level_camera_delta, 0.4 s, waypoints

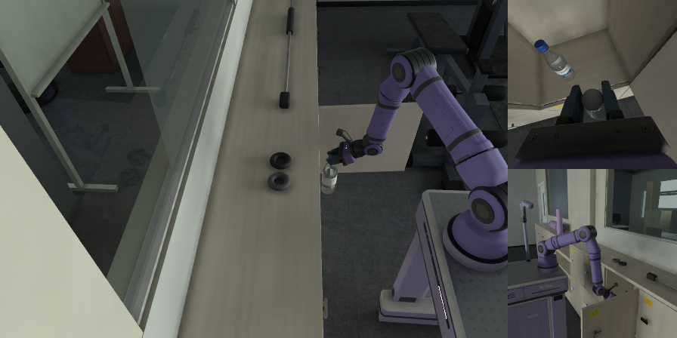R 260 1216 1189, -80 57 20, 23 -1 97, 31. Camera 2023, -4 73 68, 100 6 0

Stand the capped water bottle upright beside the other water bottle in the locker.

R412528535500503501469
